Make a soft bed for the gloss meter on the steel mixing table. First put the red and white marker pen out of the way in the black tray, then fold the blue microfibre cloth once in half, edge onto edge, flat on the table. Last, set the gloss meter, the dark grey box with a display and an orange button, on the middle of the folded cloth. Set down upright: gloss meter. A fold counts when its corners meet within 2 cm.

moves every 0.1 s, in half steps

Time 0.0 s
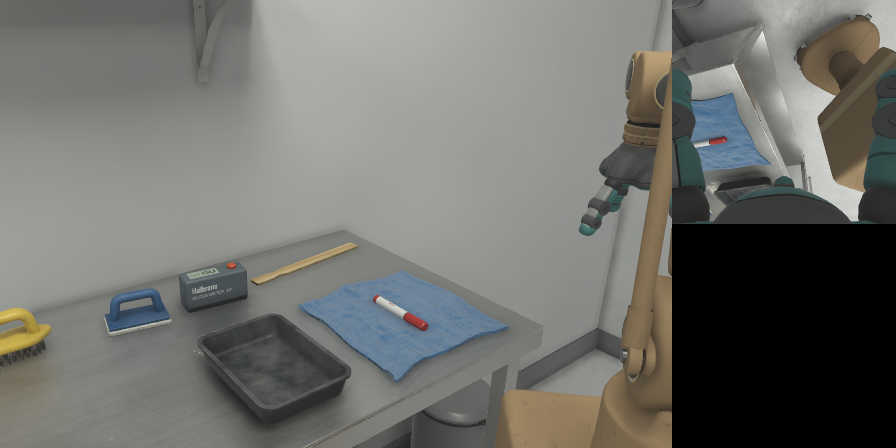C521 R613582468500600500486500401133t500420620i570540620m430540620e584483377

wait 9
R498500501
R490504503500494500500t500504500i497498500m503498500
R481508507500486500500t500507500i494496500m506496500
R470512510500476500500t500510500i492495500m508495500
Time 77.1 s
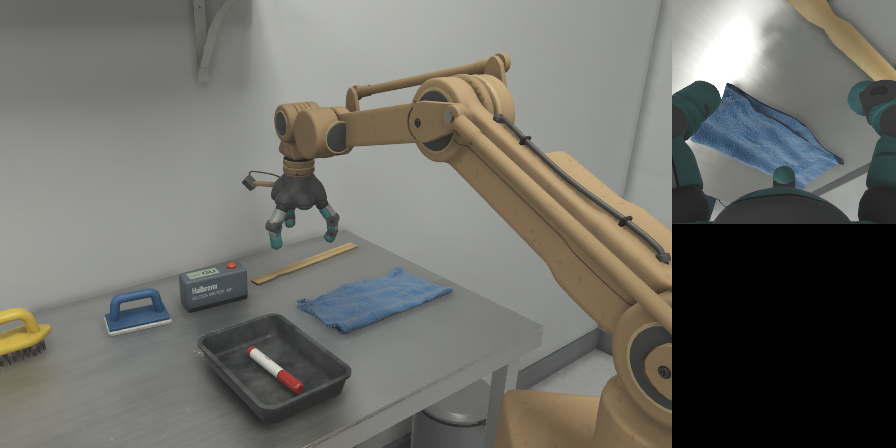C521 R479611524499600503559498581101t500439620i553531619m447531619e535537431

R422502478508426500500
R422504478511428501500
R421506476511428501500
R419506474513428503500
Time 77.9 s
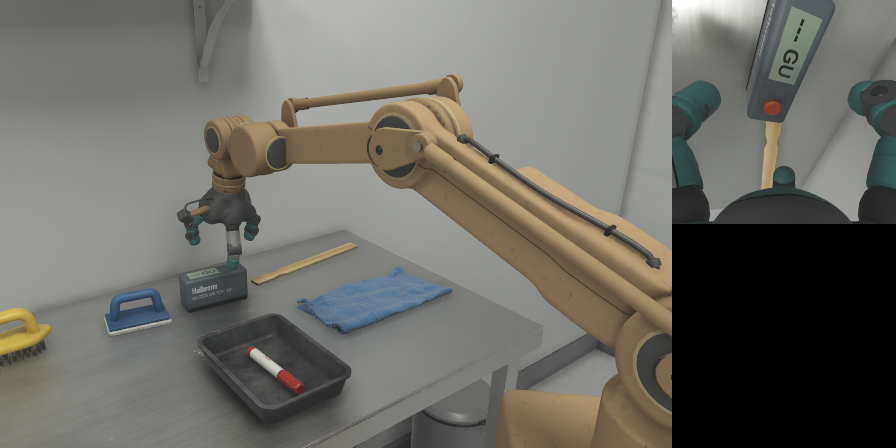C521 R445614514487598516461480590101t500439620i553531619m447531619e522543425

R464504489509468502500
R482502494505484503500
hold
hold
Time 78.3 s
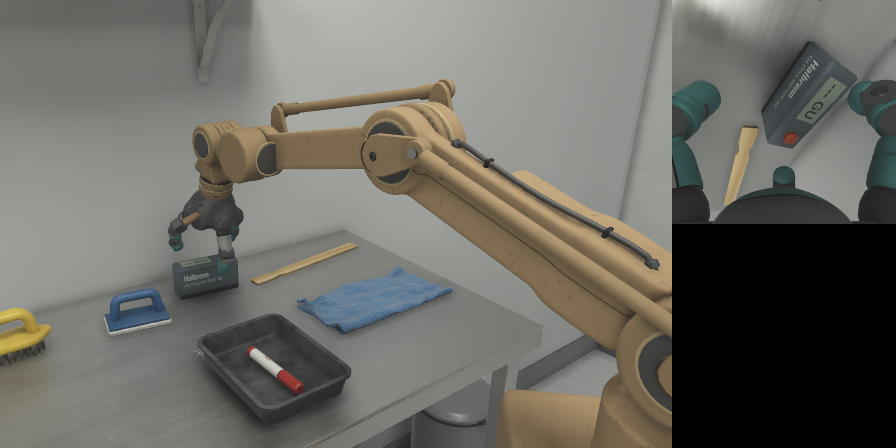C521 R440615512484597518448476582101t500439620i553531619m447531619e521544424

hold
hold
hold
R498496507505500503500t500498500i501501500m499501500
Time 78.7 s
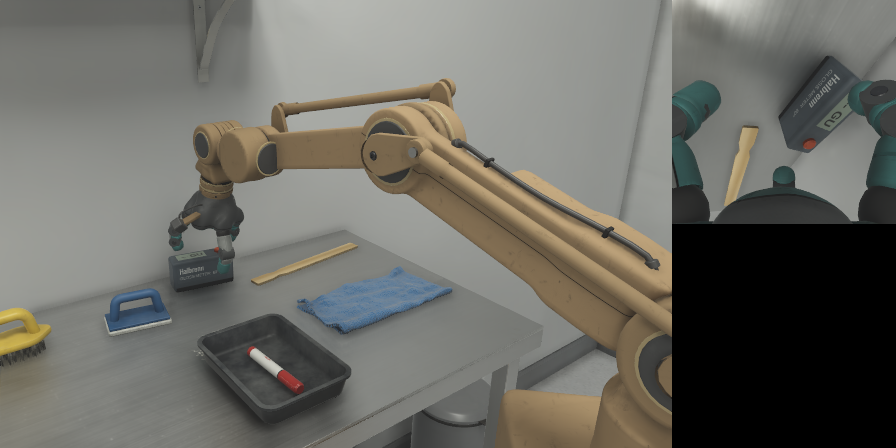C521 R440615512484597518448476582101t500439620i553531619m447531619e521544424

R495492514510500508500t500495500i504502500m496502500
R494490522516500514500
R489490530522502519500
R487490535524502520500
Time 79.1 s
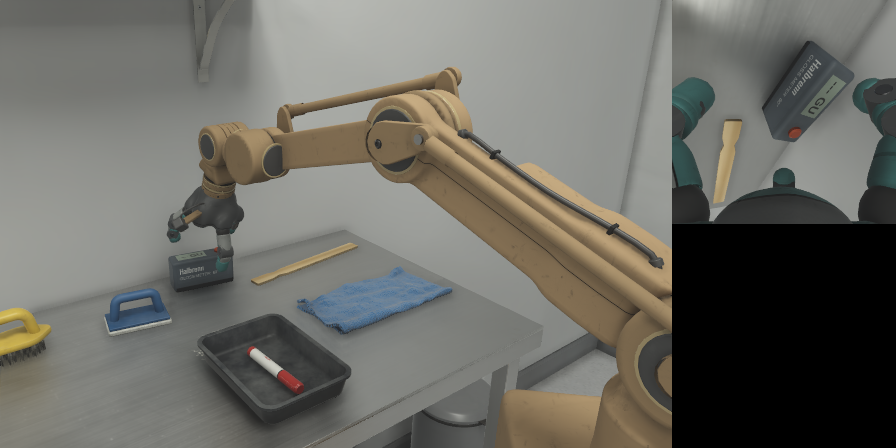C521 R439613516477594526451465580109t500435620i556532619m444532619e522540423

R487492537527502522500
R489494536525502522500
R490494534522502521500
R493496527519500516500
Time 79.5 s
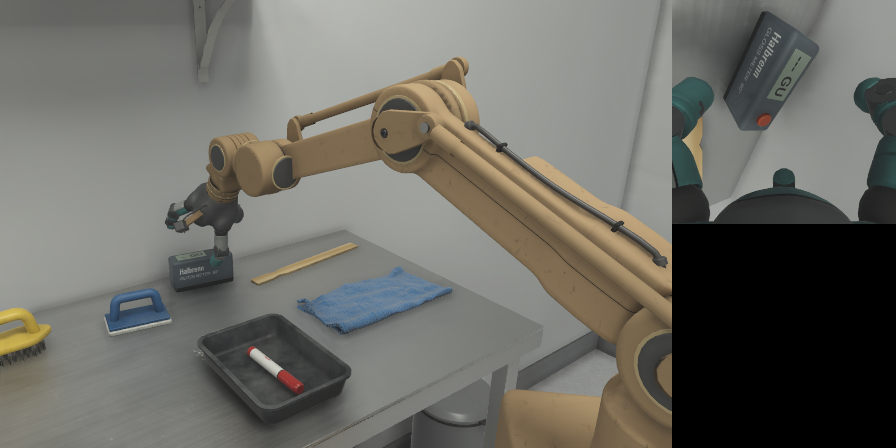C521 R435612525462581544460443572110t500434620i557533619m444533619e524537423

R494498516513500511500
R498500507
hold
hold
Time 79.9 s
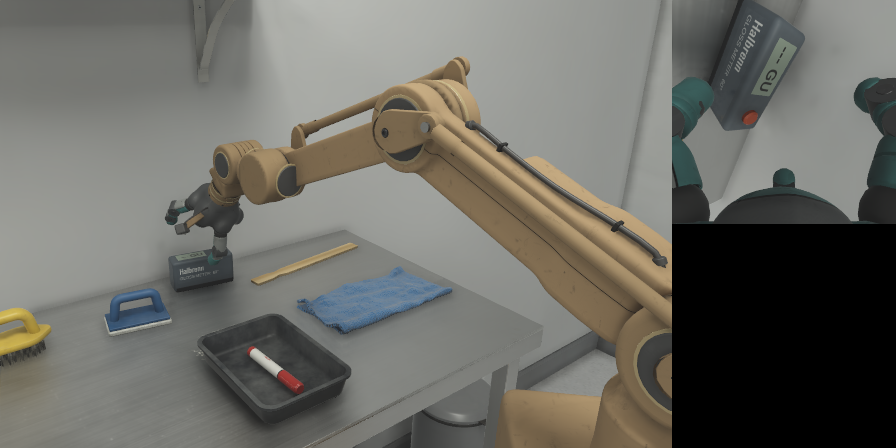C521 R435612527458577548463437568110t500434620i557533619m443533619e524537423

hold
Rt500519500i500500502m514492500
Rt500522503m509495503
Rt500510506i500500502
Rt500510504i502501501m506496503
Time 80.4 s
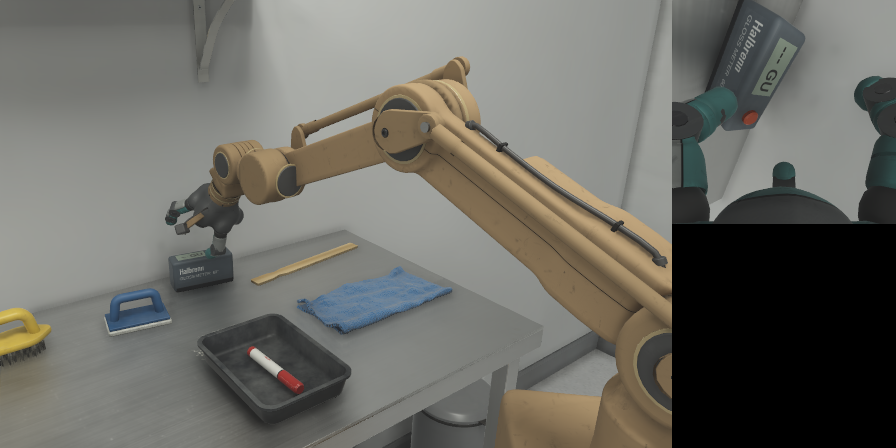C521 R435612527458577548463437568093t500451623i557533621m451528621e524537423

Rt500511503i503502500m506496502
Rt500511502i504502500m506496502
Rt500511501i504502500m507496502
Rt500511500i504502500m507496502
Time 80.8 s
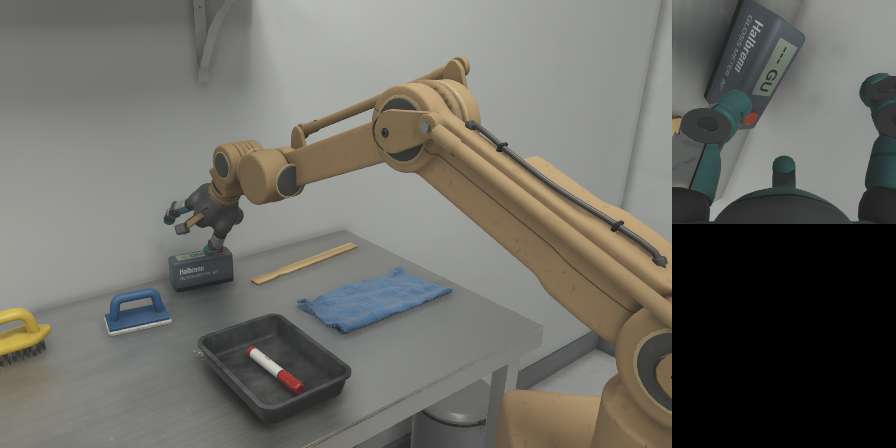C521 R435612527458577548463437568085t500460627i561535621m457525624e524537423

Rt500511499i504502499m507496501
Rt500513498i504503499m507496501
Rt500516496i504503499m507496501
Rt500518494i504502499m507496501
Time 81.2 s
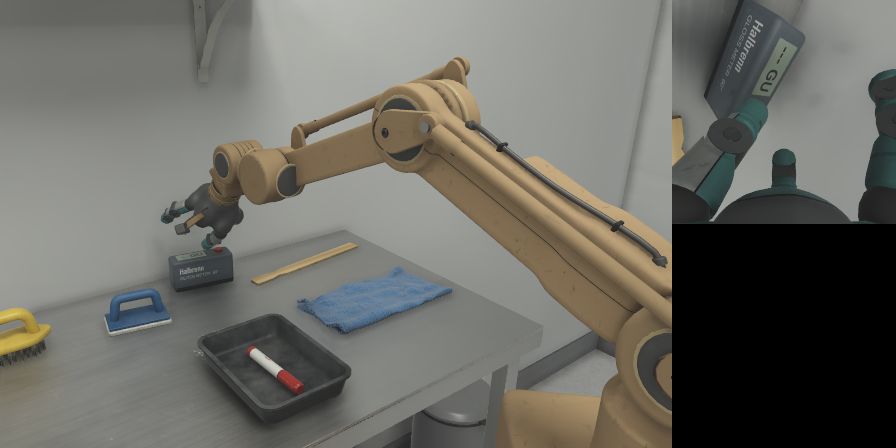C521 R435612527458577548463437568073t500477625i566538620m465520626e524537423

Ri504502499m507496500
Ri504502499m507496500
Rm507496500
Rm507496499
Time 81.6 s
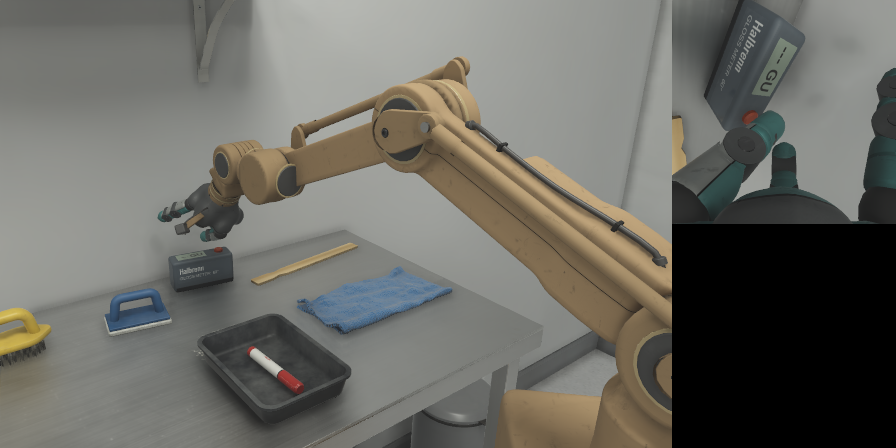C521 R435612527458577548463437568063t500489620i571541619m472516627e524537423

Rm507496499
Rm507496498
Rm507496498
Rm507496498
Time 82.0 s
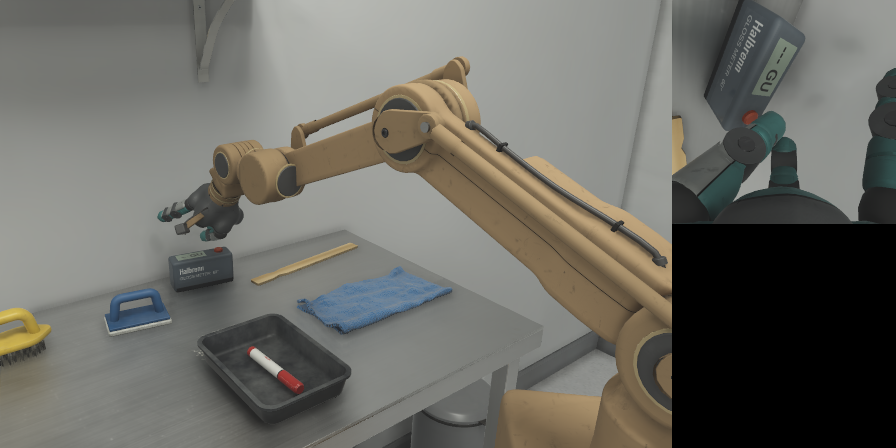C521 R435612527458577548463437568057t500490620i571541619m479512625e524537423

Rm507496497
Rm507496497
R500500500499506502500m506496497
R501504498495512503500m506496497
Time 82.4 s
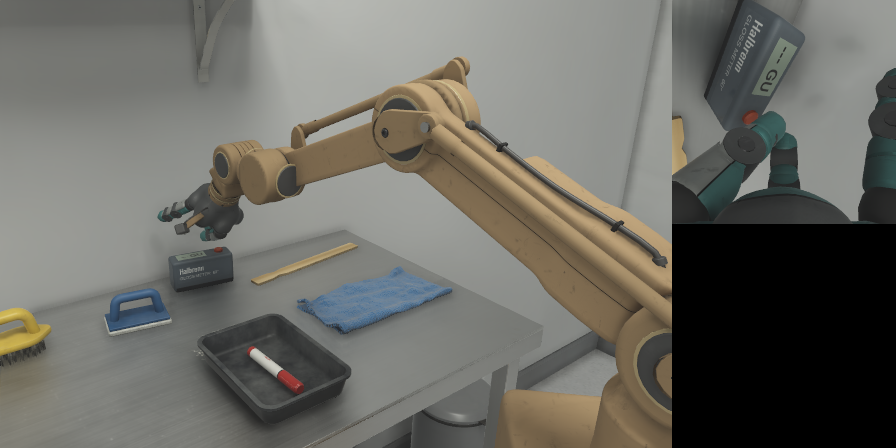C521 R435612527458577549464437569051t500490619i571541619m486508622e524537423

R501508496491518505500
R501510496488524507500
R501512496486530510500
R502512493484532509500
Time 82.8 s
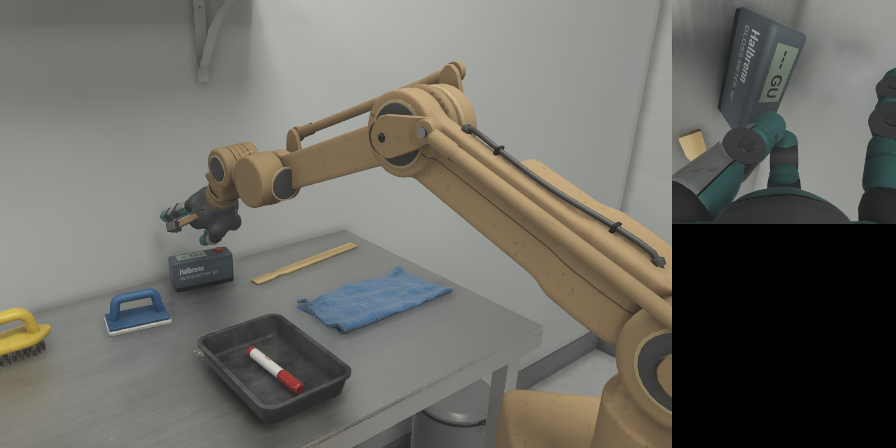C521 R435614526463579549480442579049t500490620i571541619m490506620e523539423

R502512493484532509500
R502512493484532510500
R502514493484532510500
R502514493484530509500
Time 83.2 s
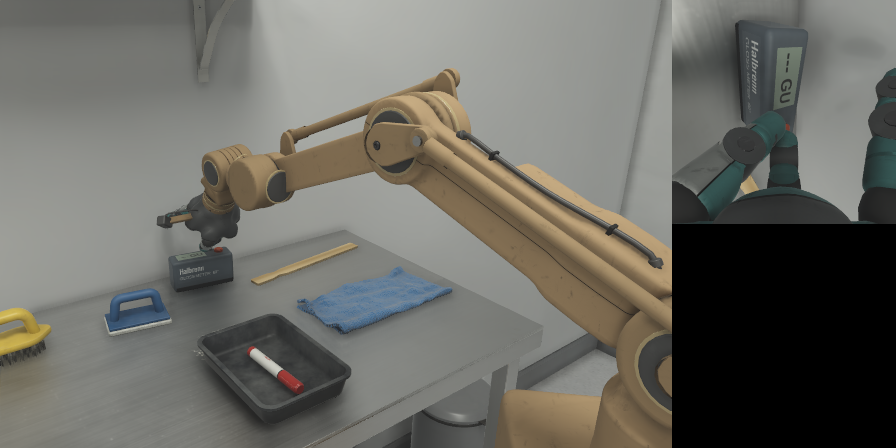C521 R435617525468582548501450587049t500490620i571541619m490506620e522541423

R502514493484530509500
R500514494486532508500
R500514494486532510500
R501516496484532510500
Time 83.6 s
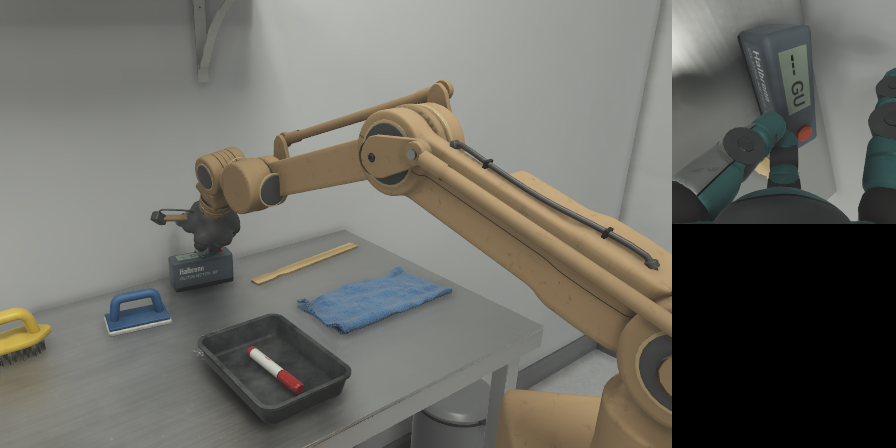C521 R435621524474586545527462589049t500490620i571541619m490506620e520545423

R503520495484532509500
R501526498484530509500
R499532498488524507500
R499538502491518506500
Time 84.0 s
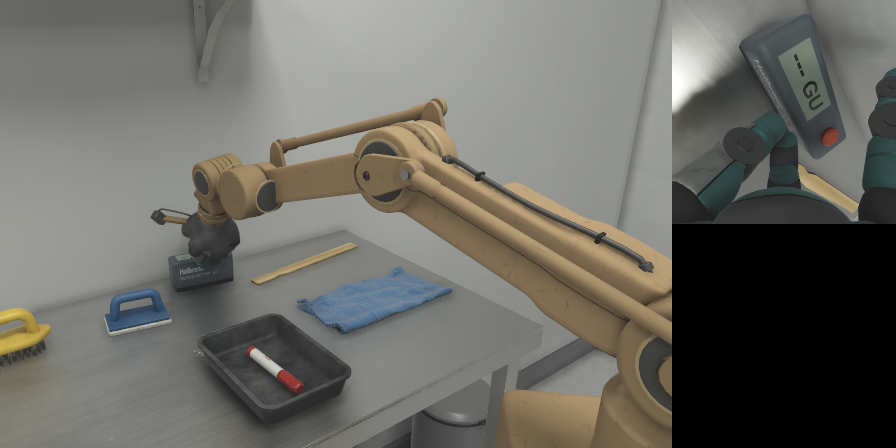C521 R435625523477589540547474585049t500490620i571541619m490506620e519551425

R497542505495510503500
R496542507
R498534507
R498524507
